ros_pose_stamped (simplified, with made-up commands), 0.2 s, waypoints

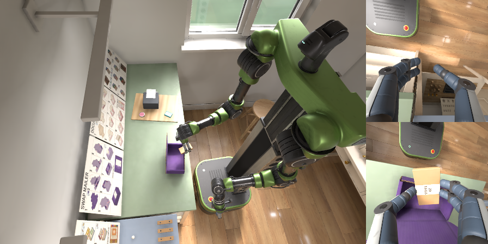R 387 -108 111, -17 27 -95, -21 93 30, 44, tips 0 -29 145, 12 33 146, -12 31 147. L 264 294 22, -4 9 -100, -1 100 9, 26, tips 0 22 145, 12 -21 147, -12 -21 146. Base. Camera 591 453 1387, -15 -51 -85, -98 18 6
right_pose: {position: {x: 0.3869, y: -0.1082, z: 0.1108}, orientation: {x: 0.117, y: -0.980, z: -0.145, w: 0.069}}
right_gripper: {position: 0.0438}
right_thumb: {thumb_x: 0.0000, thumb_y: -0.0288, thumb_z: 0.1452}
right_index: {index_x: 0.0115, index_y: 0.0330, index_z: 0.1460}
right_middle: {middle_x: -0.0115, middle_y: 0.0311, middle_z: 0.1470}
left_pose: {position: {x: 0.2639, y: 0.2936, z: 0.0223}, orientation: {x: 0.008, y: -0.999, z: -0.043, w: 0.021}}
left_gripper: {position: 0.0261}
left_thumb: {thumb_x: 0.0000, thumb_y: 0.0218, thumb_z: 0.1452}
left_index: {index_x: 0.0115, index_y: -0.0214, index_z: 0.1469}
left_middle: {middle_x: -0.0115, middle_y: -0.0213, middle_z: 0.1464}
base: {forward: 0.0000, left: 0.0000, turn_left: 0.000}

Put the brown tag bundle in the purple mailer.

right_pose: {position: {x: 0.4440, y: -0.0891, z: 0.0938}, orientation: {x: 0.070, y: -0.996, z: -0.046, w: -0.002}}
right_gripper: {position: 0.0292}
right_thumb: {thumb_x: 0.0000, thumb_y: -0.0207, thumb_z: 0.1432}
right_index: {index_x: 0.0115, index_y: 0.0308, index_z: 0.1458}
right_middle: {middle_x: -0.0115, middle_y: 0.0198, middle_z: 0.1447}
left_pose: {position: {x: 0.2645, y: 0.2939, z: 0.0219}, orientation: {x: 0.008, y: -0.999, z: -0.043, w: 0.021}}
left_gripper: {position: 0.0259}
left_index: {index_x: 0.0115, index_y: -0.0215, index_z: 0.1469}
left_middle: {middle_x: -0.0115, middle_y: -0.0216, middle_z: 0.1467}
